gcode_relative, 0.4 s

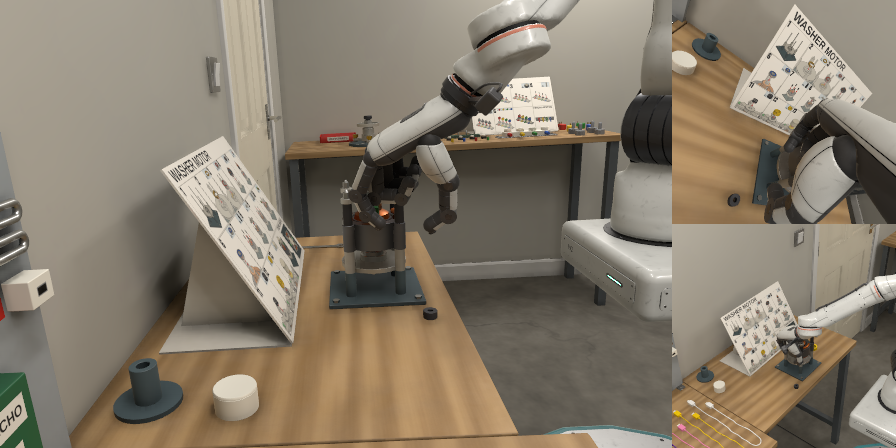R 512 118 949, -2 -16 -99, 95 -31 3, 34, tips 22 28 165, 22 105 166, 9 62 105, -14 57 94, -30 55 84. Base. Camera 599 871 1165, 2 -96 -27, -100 0 -6

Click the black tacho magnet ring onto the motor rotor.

G91 G1 X-14.2 Y10.6 Z-31.2 A-0.6 B0.1 C-4.1 S19.4
M100 (thumb) 2.4 9.3 -6.3
M100 (index) 1.0 -5.8 -3.7
